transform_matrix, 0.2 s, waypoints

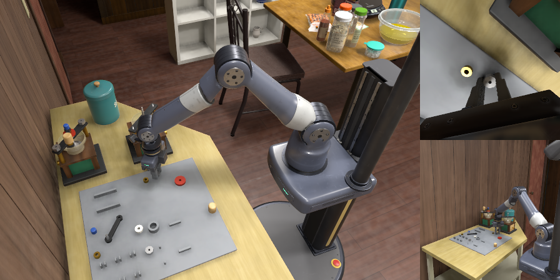R 585 -141 23, 0 0 -100, -55 -83 0, 23. Base. Camera 645 656 977, -22 -67 -71, -95 33 -1
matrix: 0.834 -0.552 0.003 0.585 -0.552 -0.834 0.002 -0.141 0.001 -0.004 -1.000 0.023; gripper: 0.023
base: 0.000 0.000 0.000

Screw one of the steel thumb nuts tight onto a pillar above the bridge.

matrix: 0.834 -0.552 0.004 0.585 -0.552 -0.834 0.002 -0.141 0.002 -0.004 -1.000 0.023; gripper: 0.000
